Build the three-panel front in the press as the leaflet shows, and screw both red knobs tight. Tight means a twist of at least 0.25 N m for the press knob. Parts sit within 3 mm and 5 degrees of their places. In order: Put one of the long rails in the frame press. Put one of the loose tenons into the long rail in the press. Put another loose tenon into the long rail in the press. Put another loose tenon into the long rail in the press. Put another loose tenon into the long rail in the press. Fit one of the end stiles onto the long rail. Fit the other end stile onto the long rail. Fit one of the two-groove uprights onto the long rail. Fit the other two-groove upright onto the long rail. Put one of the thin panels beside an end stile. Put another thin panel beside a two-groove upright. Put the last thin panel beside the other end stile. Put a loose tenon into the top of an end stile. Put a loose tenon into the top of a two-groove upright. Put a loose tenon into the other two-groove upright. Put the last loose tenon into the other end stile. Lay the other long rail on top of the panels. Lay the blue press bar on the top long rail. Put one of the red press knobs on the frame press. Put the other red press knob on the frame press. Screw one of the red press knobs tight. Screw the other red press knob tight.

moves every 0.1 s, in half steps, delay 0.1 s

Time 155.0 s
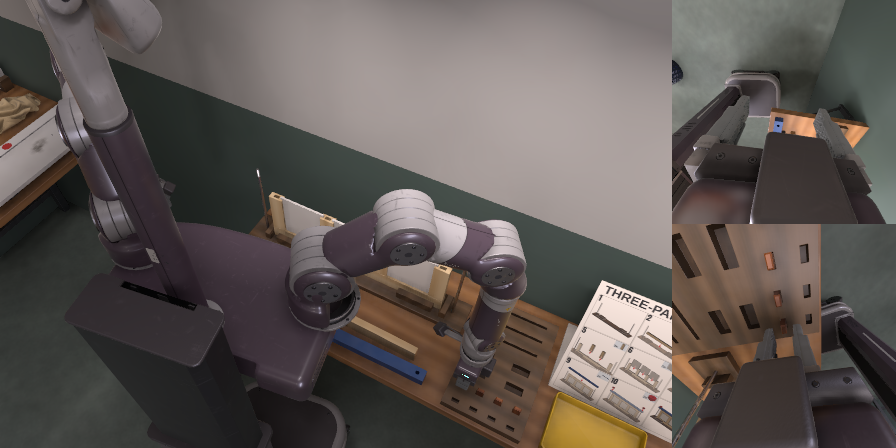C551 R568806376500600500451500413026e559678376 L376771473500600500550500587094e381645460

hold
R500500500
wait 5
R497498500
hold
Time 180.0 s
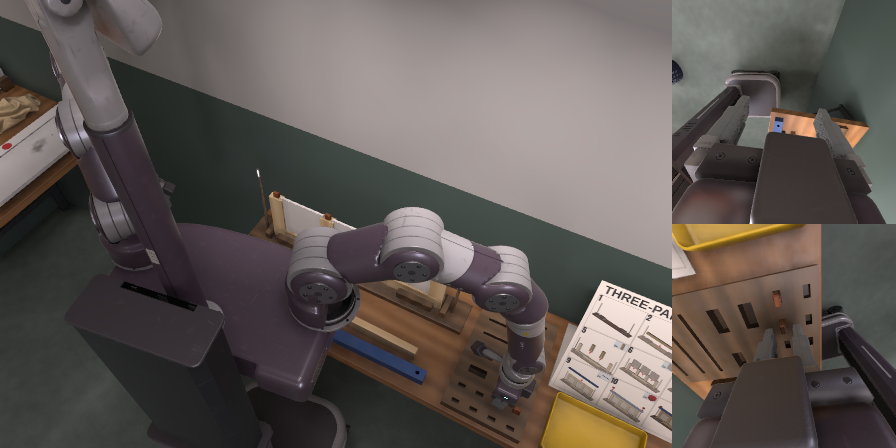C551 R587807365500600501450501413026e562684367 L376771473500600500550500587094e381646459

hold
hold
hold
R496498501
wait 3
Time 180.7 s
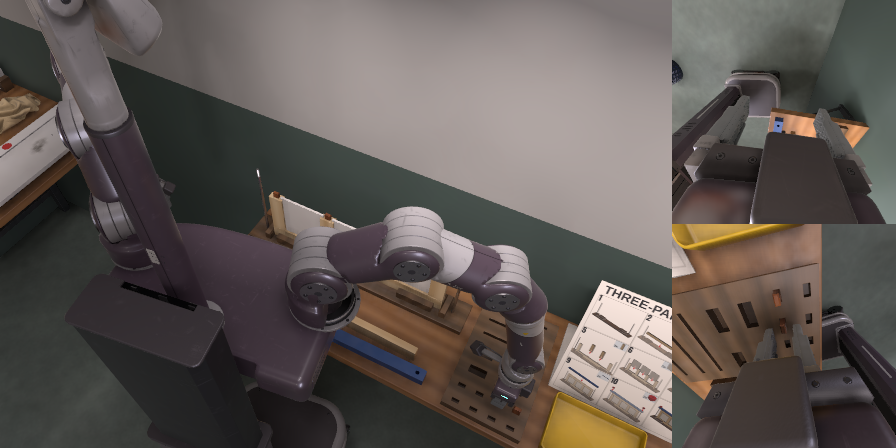C551 R587807365500600501450501413026e562684367 L376771473500600500550500587094e381646459

R500510500499500501500
R500522500
R500526500
R500522500499500499500
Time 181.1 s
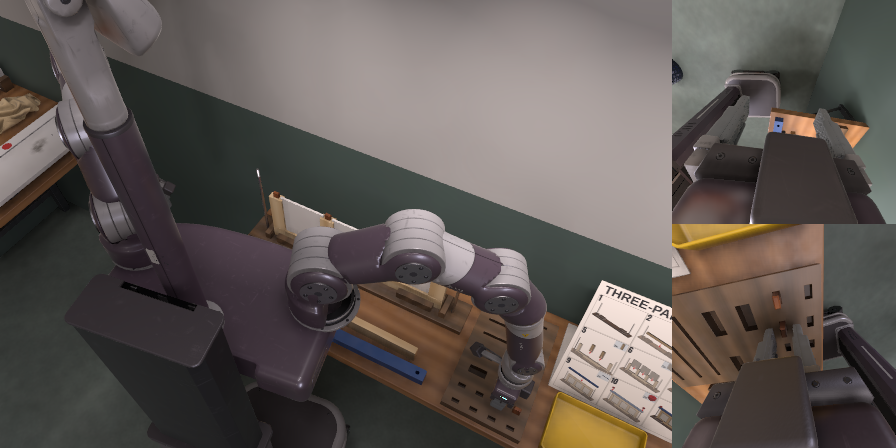C551 R587810365499600500450500413026e562686367 L376771473500600500550500587094e381646459

R500512500
R497502500500500500474
hold
hold
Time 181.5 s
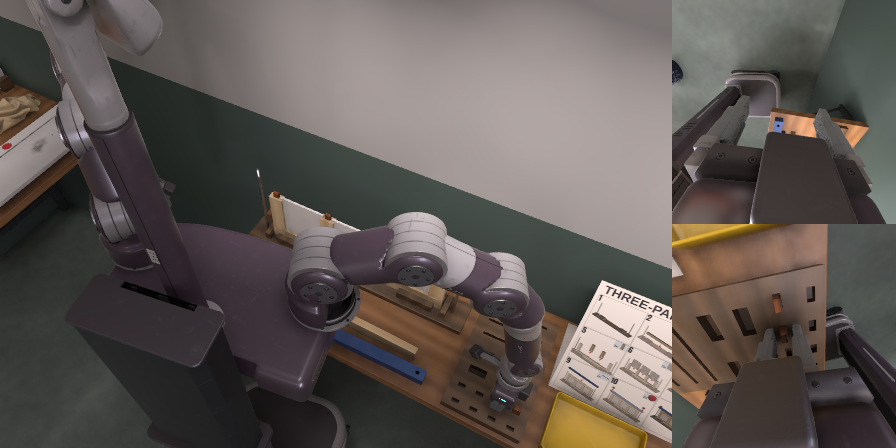C551 R587812365499600500450499413010e562689368 L376771473500600500550500587094e381646459

hold
R499494499
R499478499
R499458501
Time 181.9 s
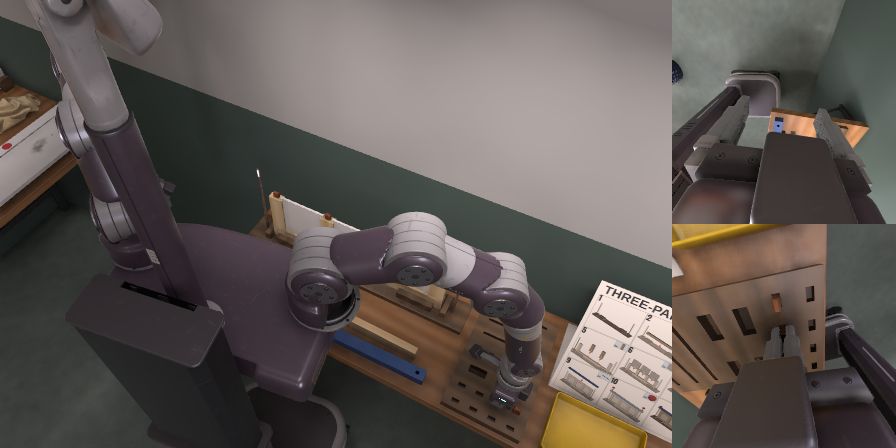C551 R587812365499600500450499413007e562689368 L376771473500600500550500587094e381646459

R494432505
R488414514500500500500
R473410533
R457416554
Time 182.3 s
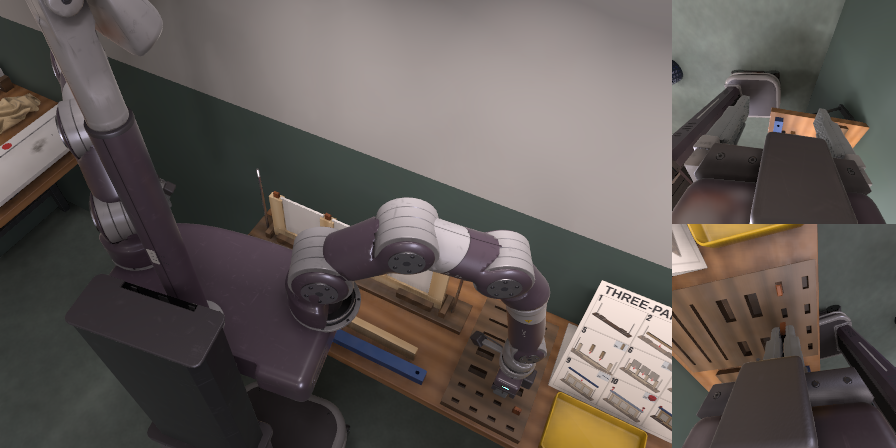C551 R586797367501600500450500413007e561676369 L376771473500600500550500587094e381646459

R445422573
R437428583
R434432586
R432434585
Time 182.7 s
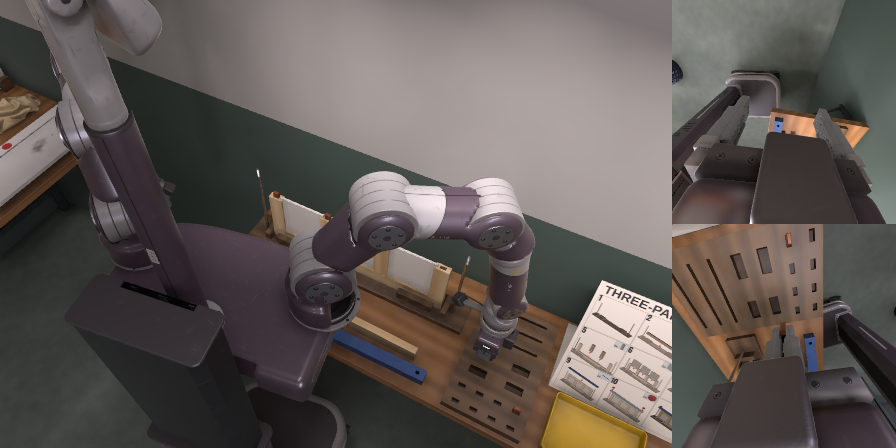C551 R574781383501600499450500413007e554658379 L376771473500600500550500587094e381646459

R430438587
R427444590
R424452592
R420462593e432464559 Le499500501
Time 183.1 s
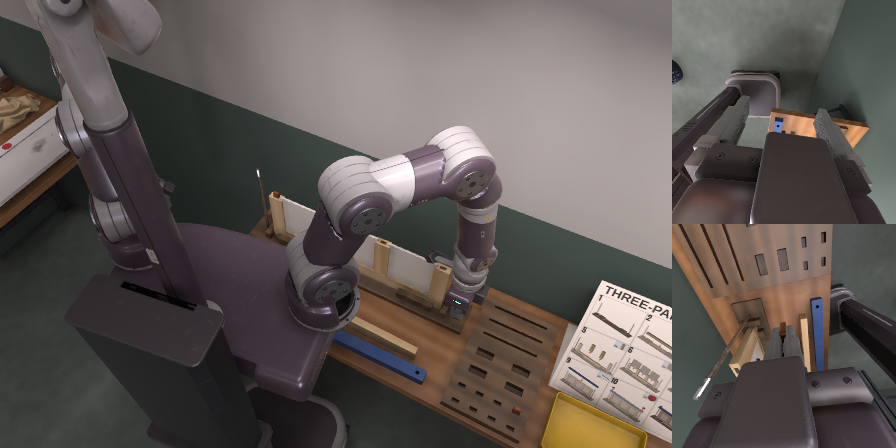C551 R560768401501600499450499413007e543644393 L376771473500600500550500587094e381646459

R414472593
R411480593
R411484593
R414486593
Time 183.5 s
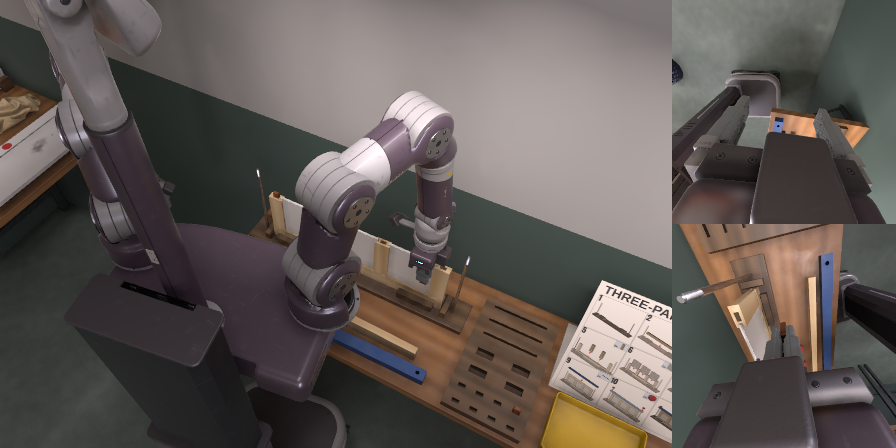C551 R543762421501600498450499413007e528638405 L376771473500600500550500587094e381646460

R416490592
R423494588
R446506578
R468518566503500503500
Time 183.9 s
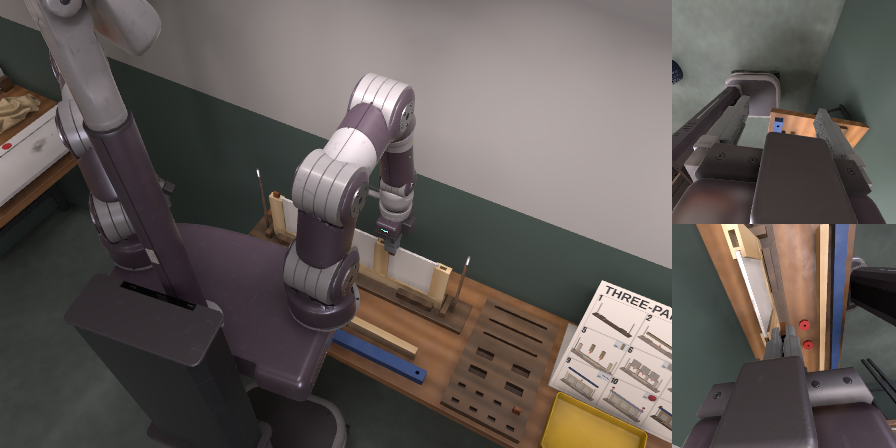C551 R526761439501600498450499413007e515638417 L376771473500600500550500587094e381646460

R487524552
R498522537
R502512520
hold
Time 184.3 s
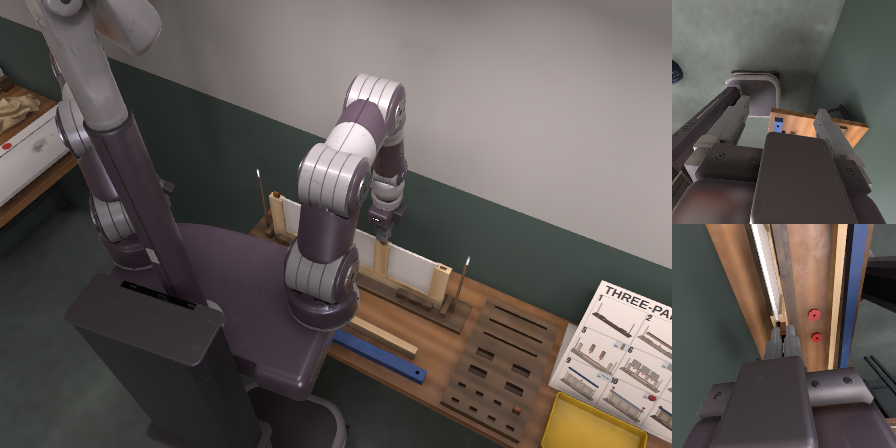C551 R524766449500600499450499413007e513643424 L376771473500600500550500587094e381646460

hold
hold
hold
hold
R503498497
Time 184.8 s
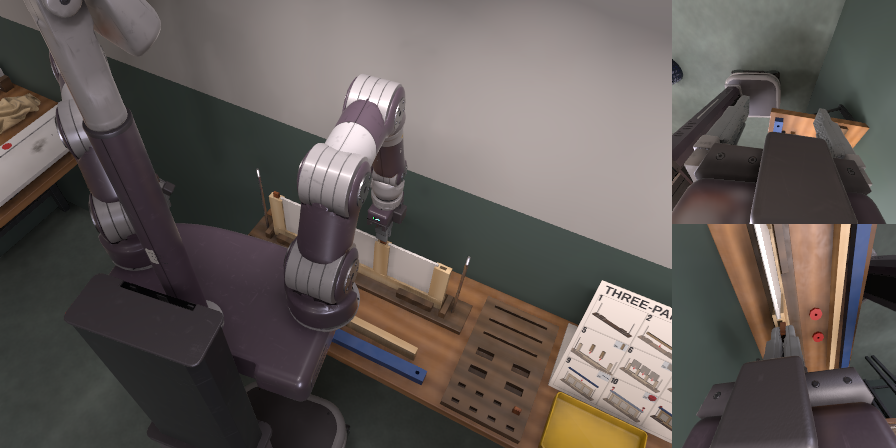C551 R524766450500600499450499413007e513644425 L376771473500600500550500587094e381646460

hold
hold
R500500497
hold
hold
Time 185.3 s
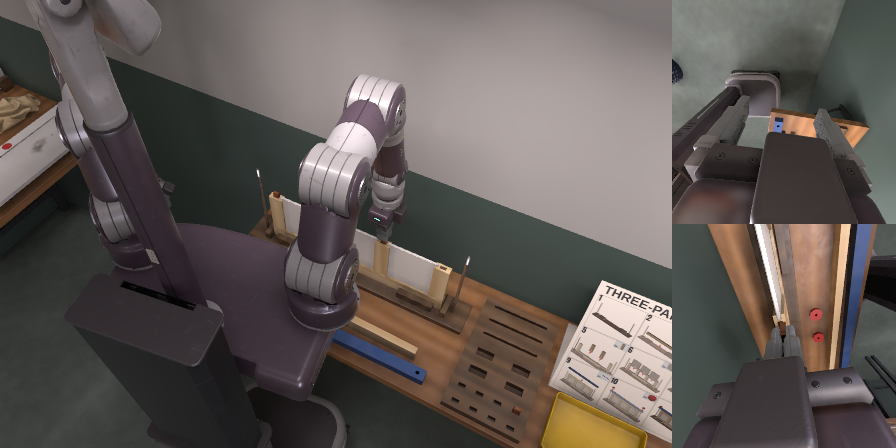C551 R524766450500600499450499413007e513644425 L376771473500600500550500587094e381646460

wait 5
R501500499
R501502504
R501504507
R501506504
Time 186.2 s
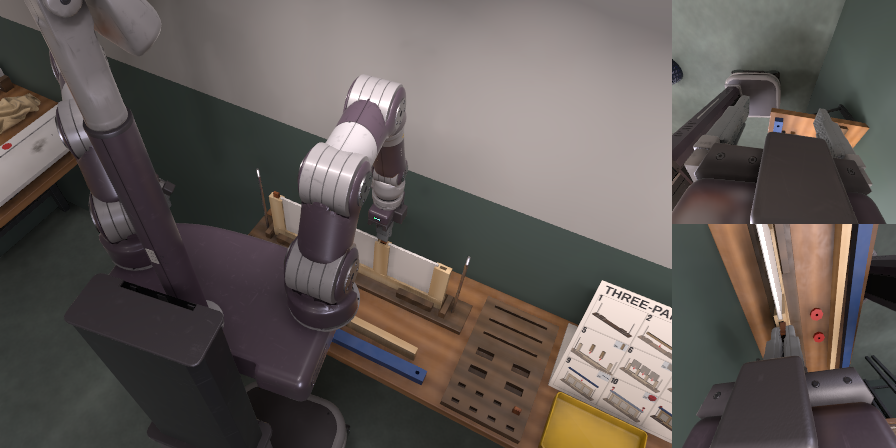C551 R524766450500600499450499413007e513644425 L376771473500600500550500587094e381646460

R500508500
R500510497
R500510497
R500510497
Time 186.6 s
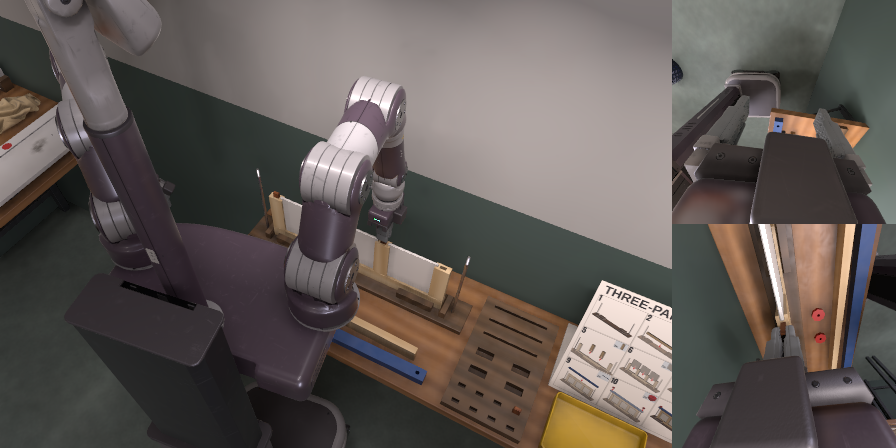C551 R524769451500600499450499413007e514646426 L376771473500600500550500587094e381646460

R500512497
R500512497
R501510499
R501510499
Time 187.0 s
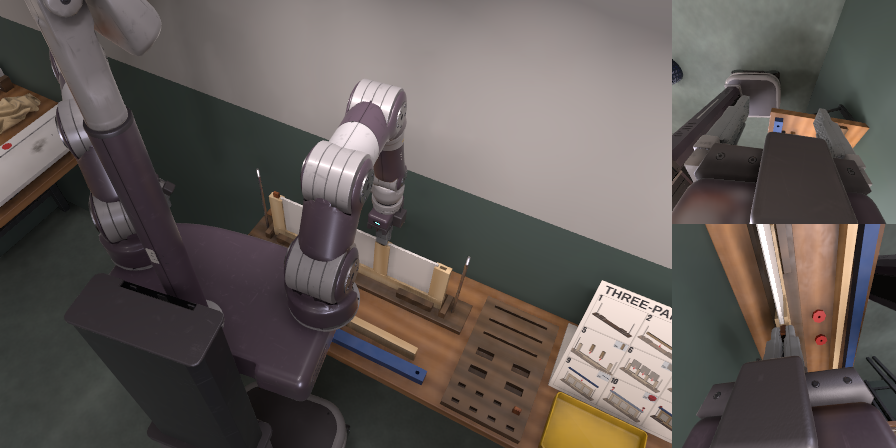C551 R524771451500600499450499413007e514648428 L376771473500600500550500587094e381646460

R500508497
R500504497
R500502497
hold
hold
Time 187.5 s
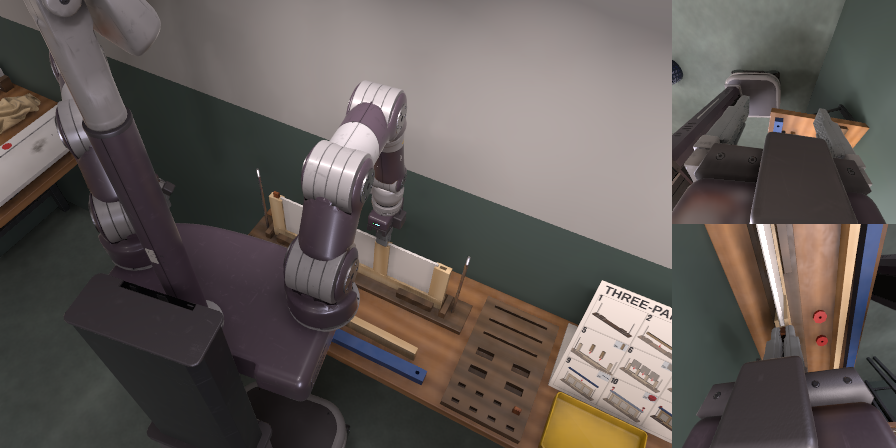C551 R524772451500600500450500413007e515649428 L376771473500600500550500587094e381646460

R501500499
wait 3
R500498497
hold
hold
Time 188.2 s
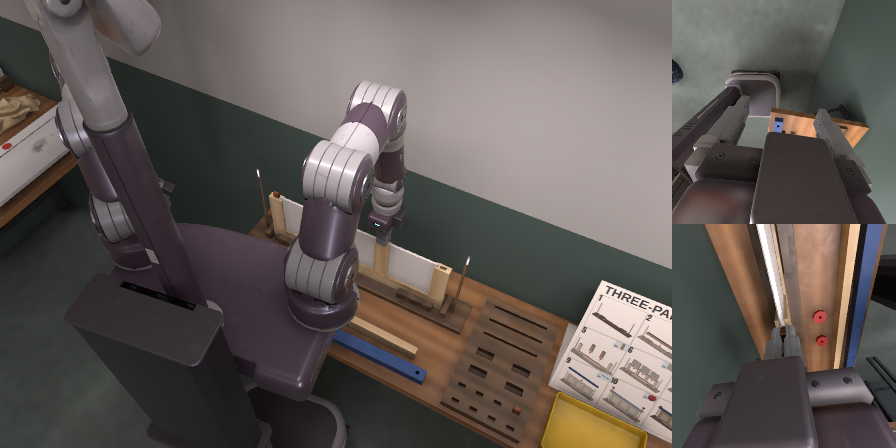C551 R524772451500600499450499413007e515649428 L376771473500600500550500587094e381646460

hold
R501498499500500500514
hold
hold
R500500497
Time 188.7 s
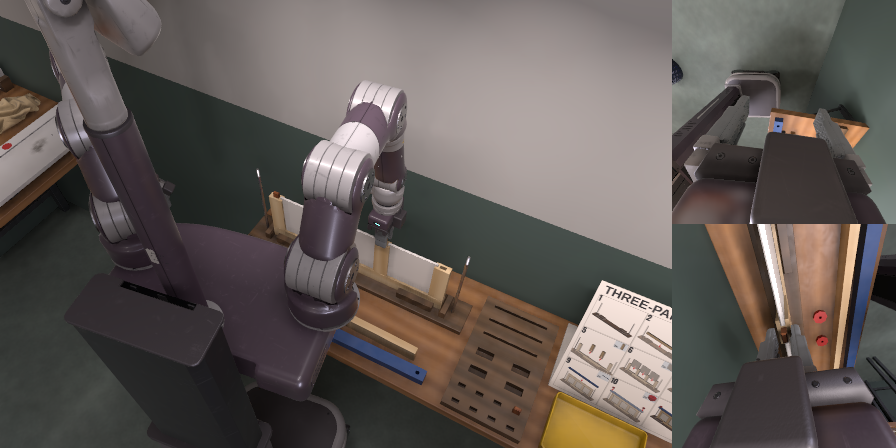C551 R525772451500600499450499413021e515649428 L376771473500600500550500587094e381646460

hold
R500486497
R500466494
R504460478
R512466457
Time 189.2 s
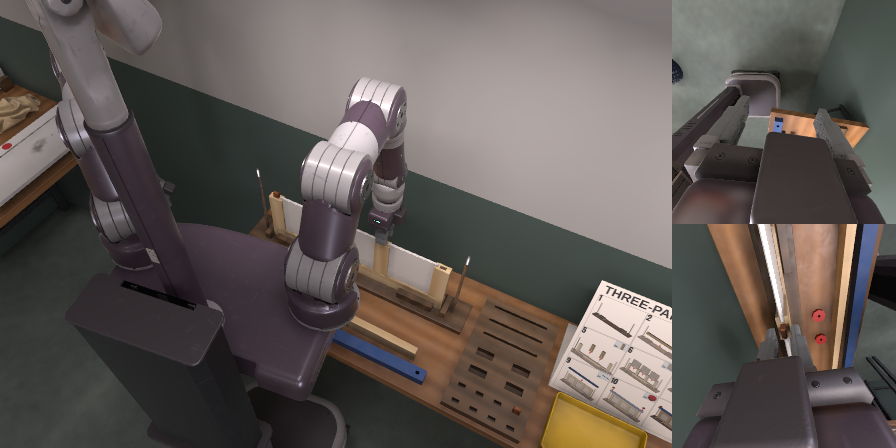C551 R525768451500600500450500413021e514647427 L376771473500600500550500587094e381646460

R529478431
R548490406500500500505
R568502396
R585510400
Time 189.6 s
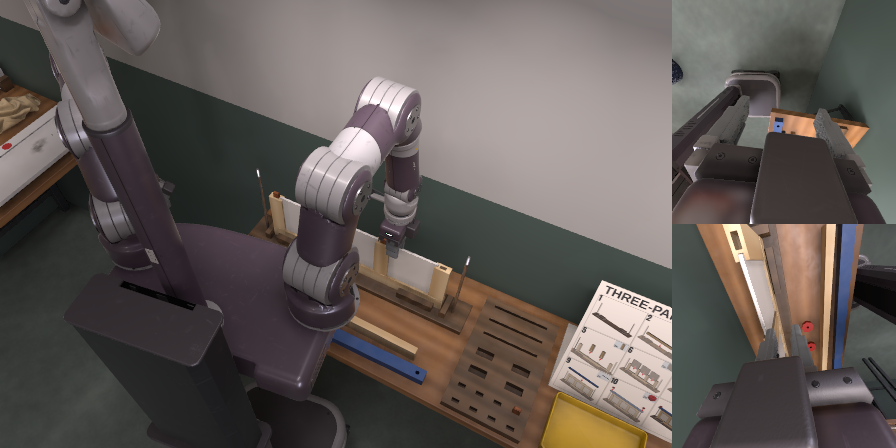C551 R532764435500600500451500413026e518640418 L376771473500600500550500587094e381646460

R597516405
R600520408
R599524406
R594530405
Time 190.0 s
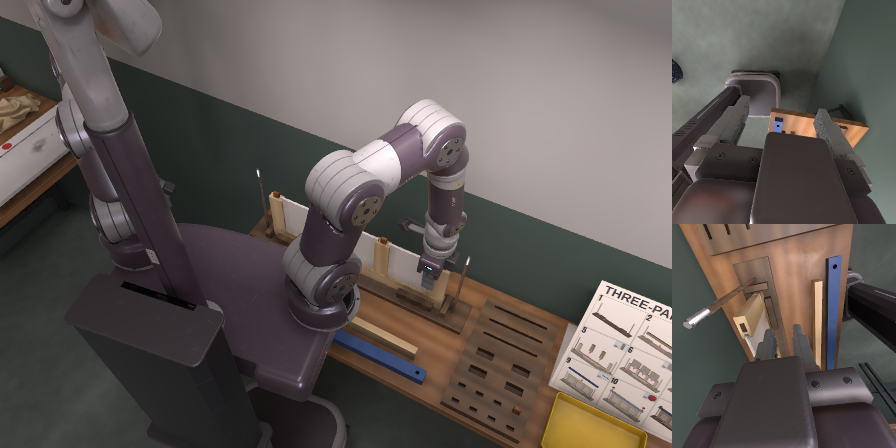C551 R552768416499600501450500413026e533642406 L376771473500600500550500587094e381646460

R588538400
R582544397
R576550397
R572552398
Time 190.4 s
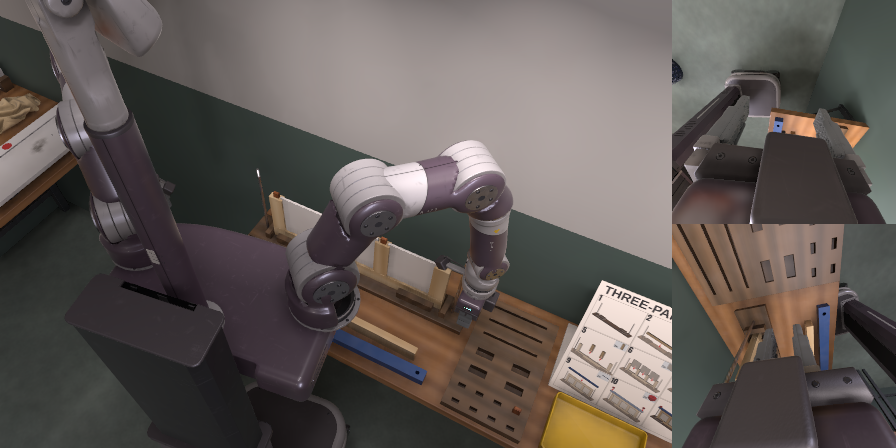C551 R570776396499600501450500413026e547651392 L376771473500600500550500587094e381646460

R571554396
R571554396497498497500
R569556400
R565556404
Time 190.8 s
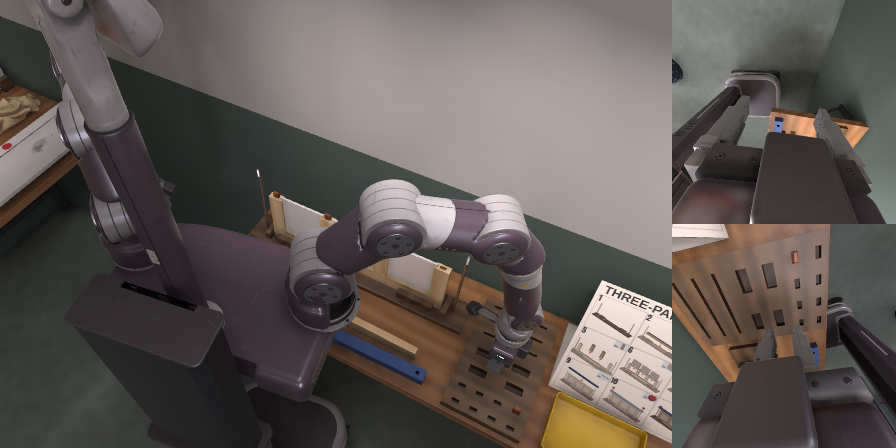C551 R585788375499600501451500413026e557664376 L376771473500600500550500587094e381646460

R554556422
R541560444
R529556466
R519546483
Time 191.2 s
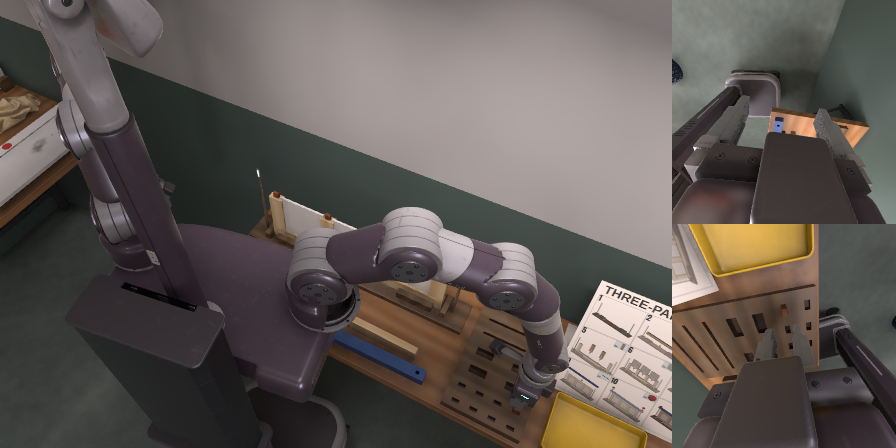C551 R595801361499600501451500413026e562680365 L376771473500600500550500587094e381646460

R510528493
R501512499
hold
hold
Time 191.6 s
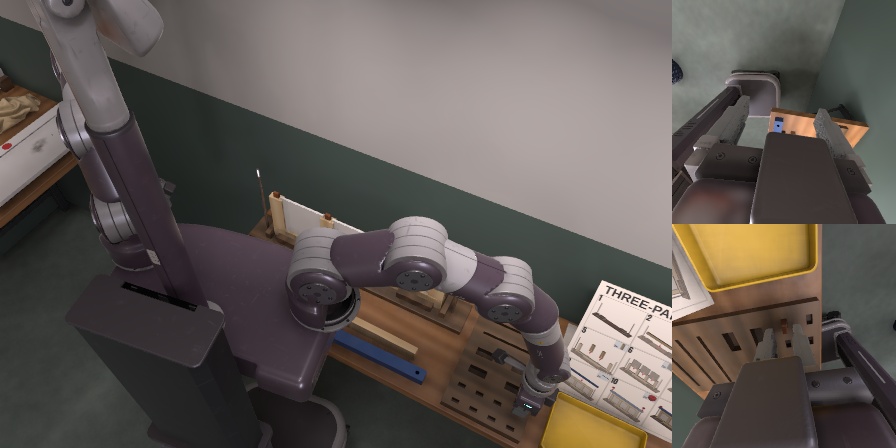C551 R597806360499600500451500413026e563687364 L376771473500600500550500587094e381646460

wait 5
R497498500
hold
R497498500
hold
hold
R497512500500502500500
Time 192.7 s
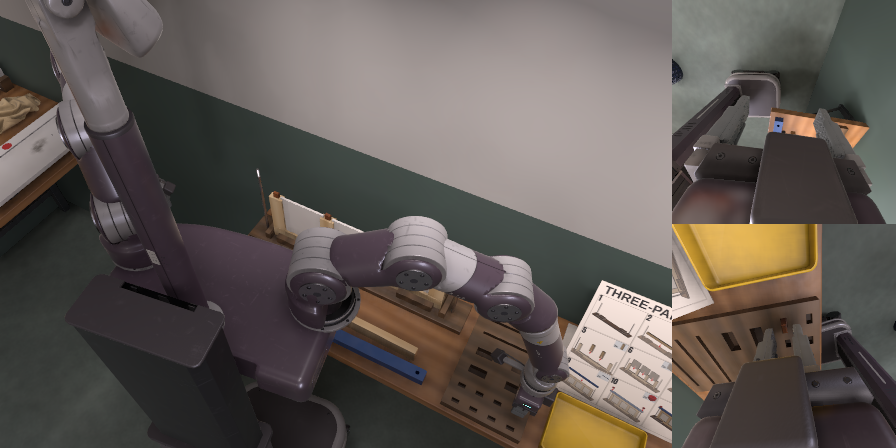C551 R597806360500600500451500413026e563687364 L376771473500600500550500587094e381646460

R499526499
R499530499
R499524499
R497514500
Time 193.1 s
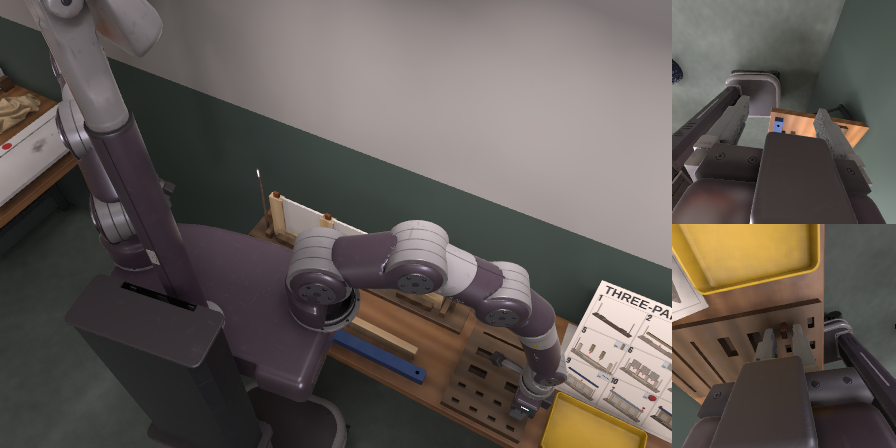C551 R597811360499600500450500413026e563692364 L376771473500600500550500587094e381646460

R499504499499500499474
hold
R497498500500500500500
hold
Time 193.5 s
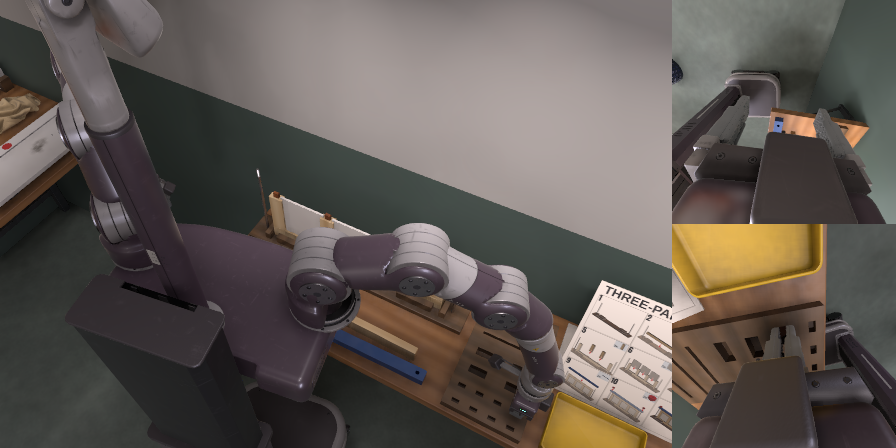C551 R597813359500600499450499413007e563694364 L376771473500600500550500587094e381646460

R500494500
R500476500
R497456500
R491430505
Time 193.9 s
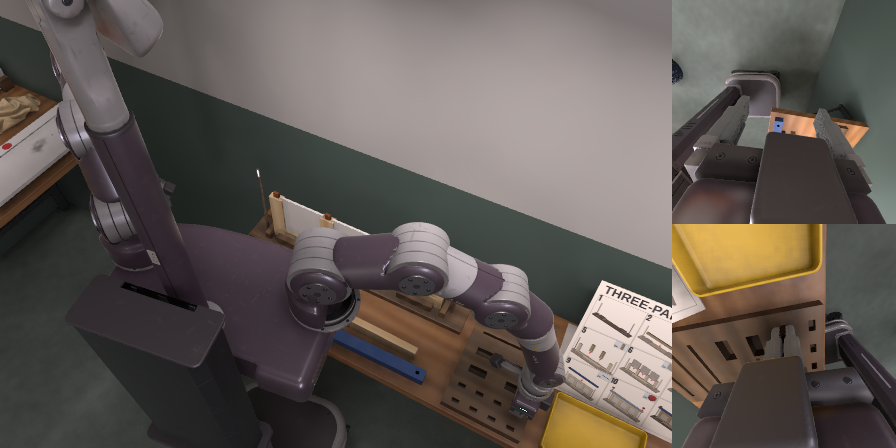C551 R597811360500600500450499413007e563692364 L377771473500600500550500587094e381646460

R484412515
R467412538
R447420561
R432428577
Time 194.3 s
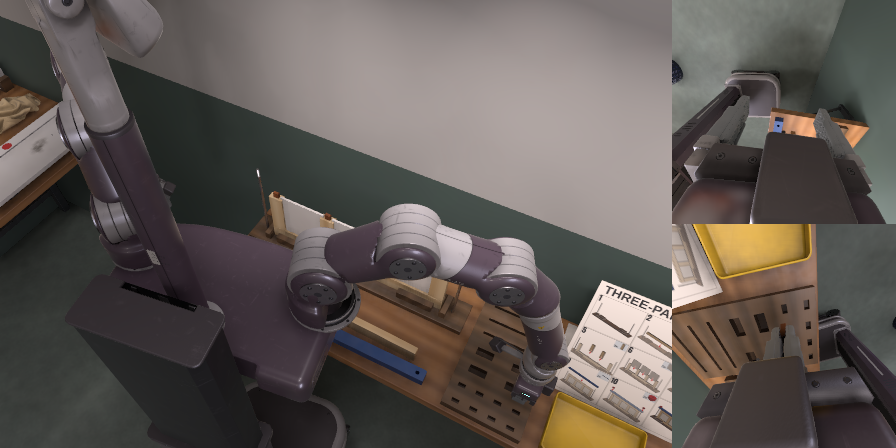C551 R594795363501600499450500413007e561675367 L376771473500600500550500587094e381646460

R423436585
R420438588
R420440588
R421440589
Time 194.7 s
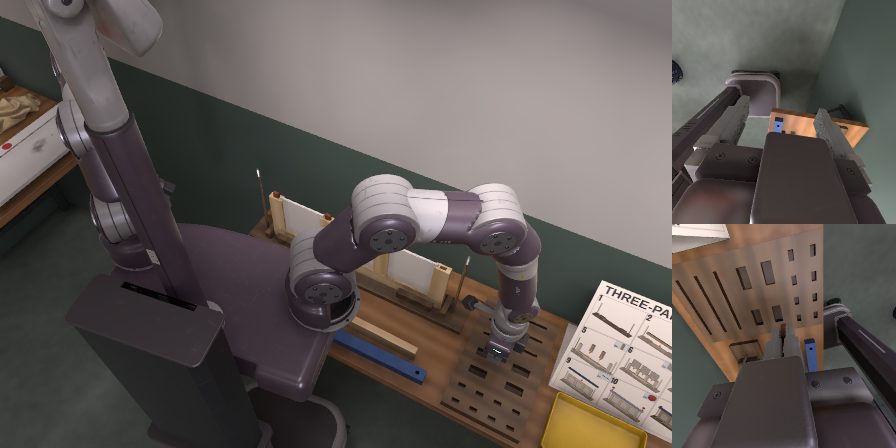C551 R579780380501600499450499413007e554657379 L376771473500600500550500587094e381646460

R424440592
R431444597
R440448604
R456458609
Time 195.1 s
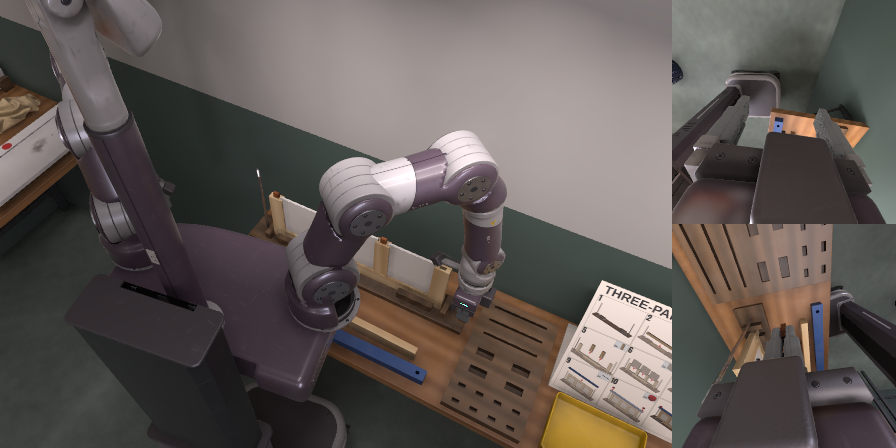C551 R564768400501600499450499413007e542644393 L376771473500600500550500587094e381646460

R471470609
R485492597
R494510583504500502500
R500520559
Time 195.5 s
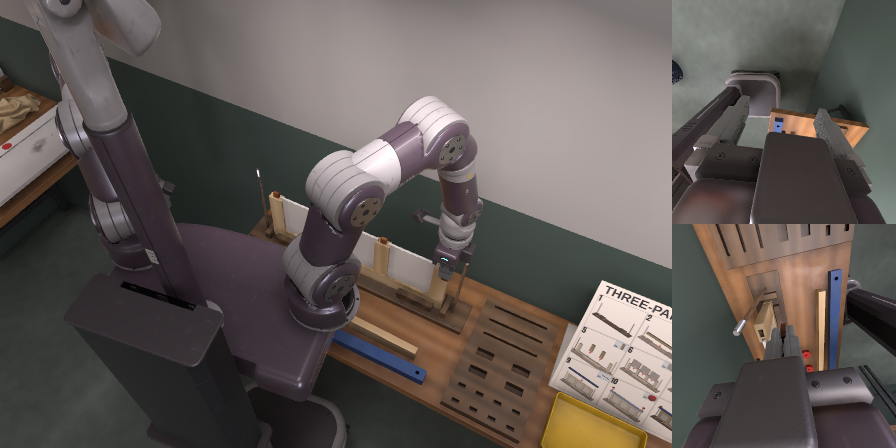C551 R557762421500600498450499413007e534640405 L376771473500600500550500587094e381646460

R502520541
R502512520
hold
hold
